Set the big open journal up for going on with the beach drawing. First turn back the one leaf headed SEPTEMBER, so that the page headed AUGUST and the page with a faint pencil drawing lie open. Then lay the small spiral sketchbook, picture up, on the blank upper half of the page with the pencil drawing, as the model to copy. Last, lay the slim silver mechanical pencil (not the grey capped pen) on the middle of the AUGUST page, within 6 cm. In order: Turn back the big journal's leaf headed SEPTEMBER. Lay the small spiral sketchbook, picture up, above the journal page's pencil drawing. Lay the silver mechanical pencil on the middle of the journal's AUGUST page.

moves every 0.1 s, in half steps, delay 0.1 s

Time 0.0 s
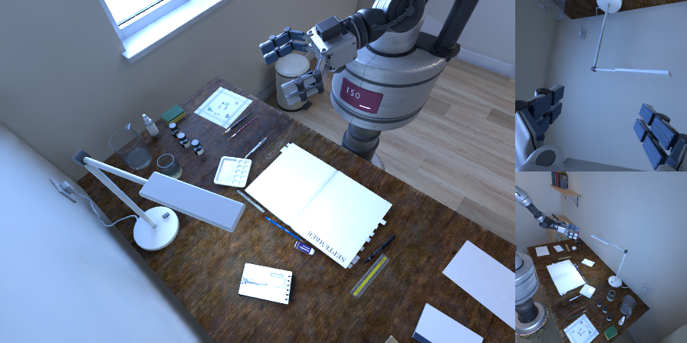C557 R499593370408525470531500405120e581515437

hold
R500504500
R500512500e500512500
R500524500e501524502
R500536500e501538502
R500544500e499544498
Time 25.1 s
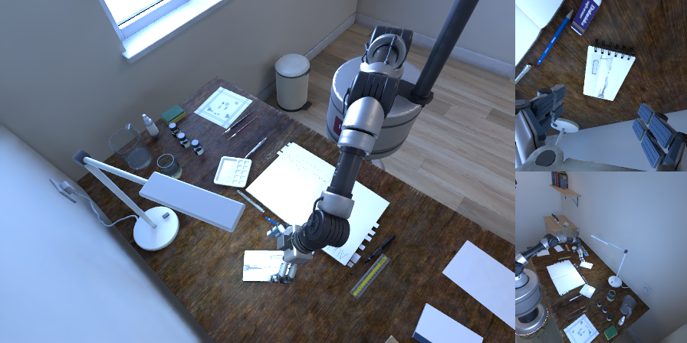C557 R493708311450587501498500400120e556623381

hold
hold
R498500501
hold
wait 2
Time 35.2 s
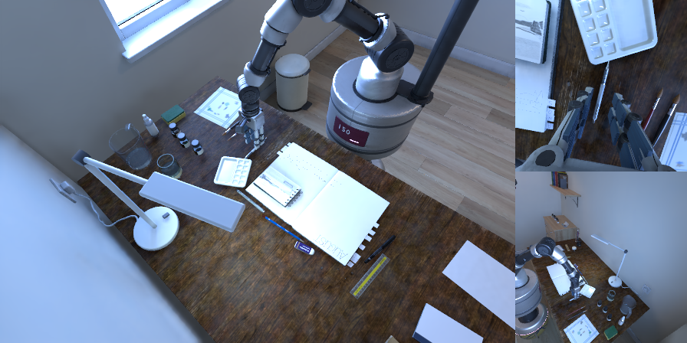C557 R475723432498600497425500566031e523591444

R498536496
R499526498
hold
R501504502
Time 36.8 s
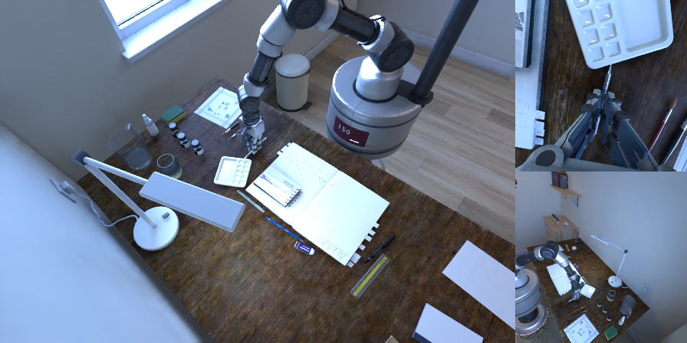C557 R475731431498600497425500566008e519597442

hold
hold
R499494498508500492500
R497488497516500487500
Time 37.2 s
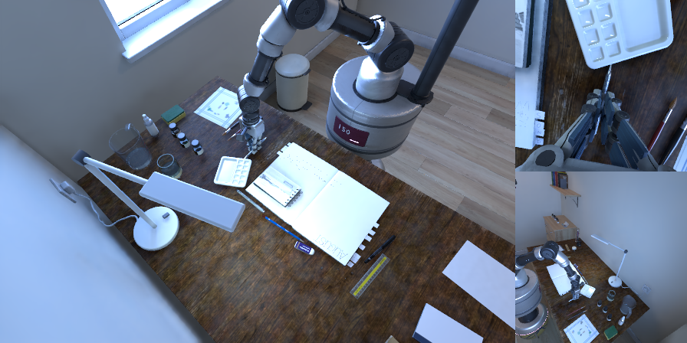C557 R475731431498600498425500566008e519597442

R496484495521500483500
R496484495521500483500
R497488497516500487500
R499494498511500491500
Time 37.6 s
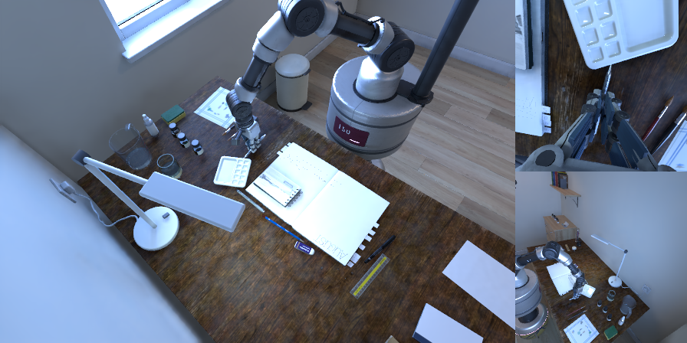C557 R474727430510599511425500566008e518600438

hold
R502500499505500496500
hold
hold
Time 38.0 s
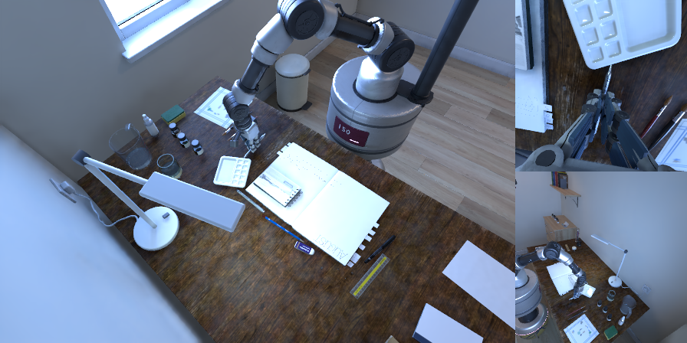C557 R474727430511598513425500566008e518601437

R500502500503500497500
hold
R500500500503500497500
hold
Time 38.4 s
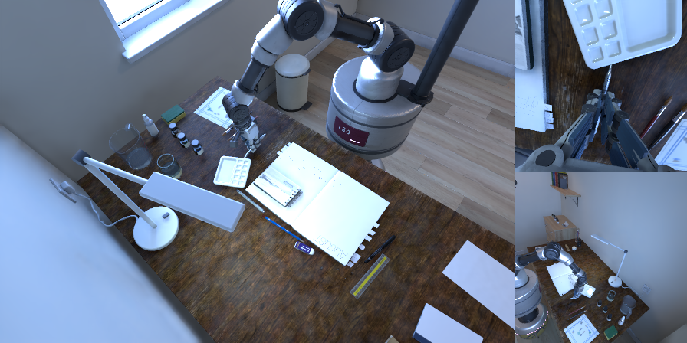C557 R474727430512598514425500566008e517601437

hold
R500502500503500497500
hold
hold
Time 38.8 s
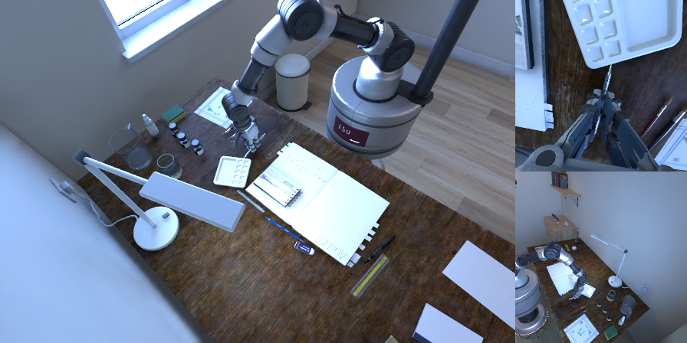C557 R474727430513598514425500566008e517602437

R500500500504500498500
hold
hold
R502500499503500497500
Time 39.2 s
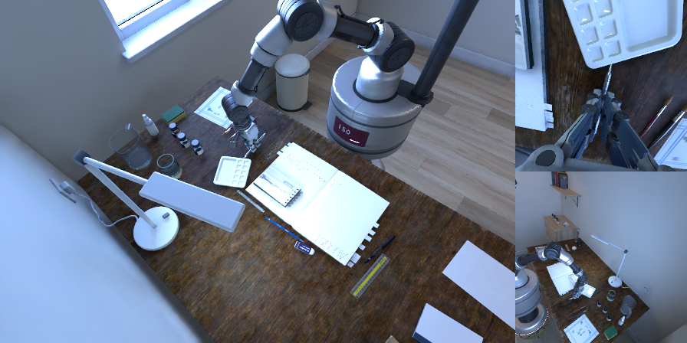C557 R474727430513598515425500566008e517602436

hold
hold
R501500502
hold
R501498502503500497500
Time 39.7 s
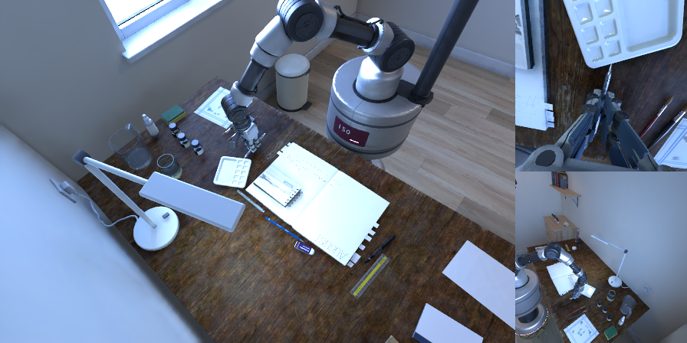C557 R474727430514598515425500566008e517602436

hold
hold
hold
hold
R500500500504500498500
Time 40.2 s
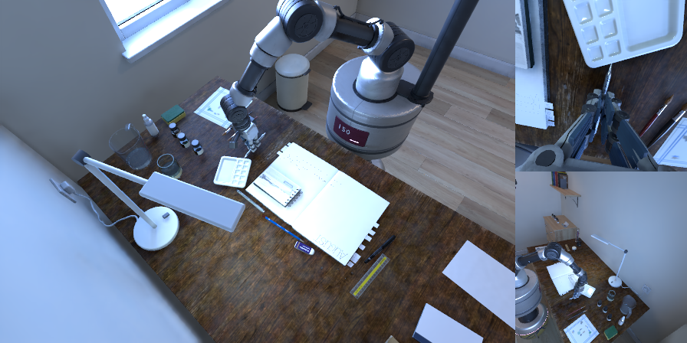C557 R474726430514598516425500566008e517602436

hold
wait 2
R500498500
hold
R500498500501500497500
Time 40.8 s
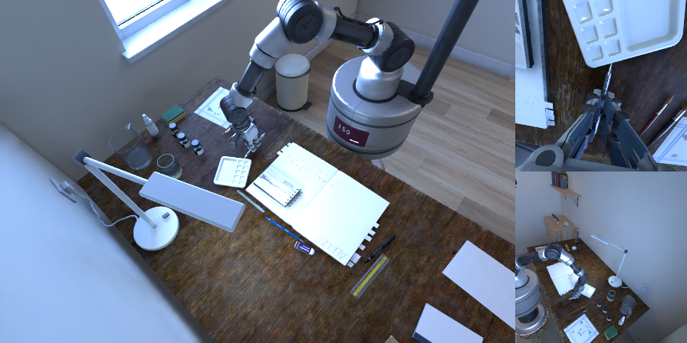C557 R474726430515597518425500566008e517603436

hold
hold
hold
hold
hold
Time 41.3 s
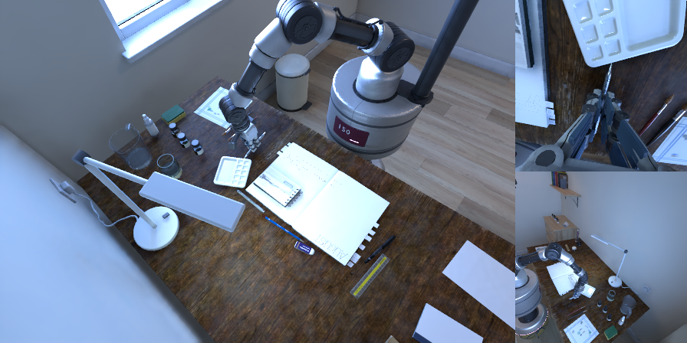C557 R474726430516597518425500566008e517603436

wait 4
R500500500
hold
hold
R501498502
hold
hold
hold
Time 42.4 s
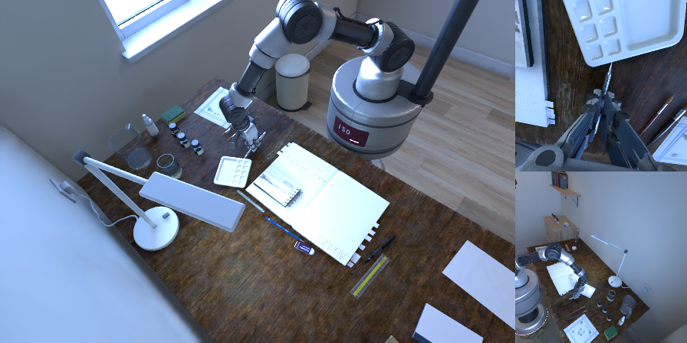C557 R474726431516597518425500566008e517603436

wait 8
R502500499
hold
hold
hold
R501498502
hold
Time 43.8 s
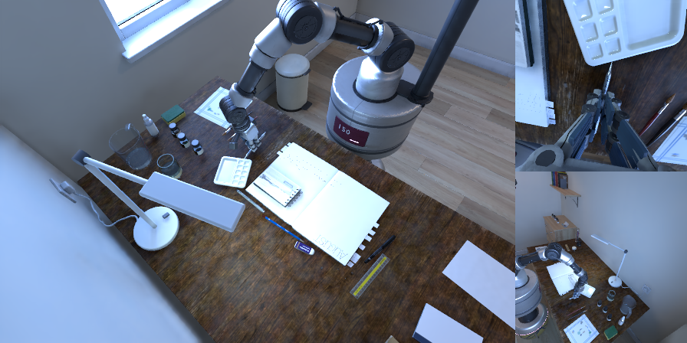C557 R474726431516597518425500566008e517603436

hold
hold
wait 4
R501500502
R504500505
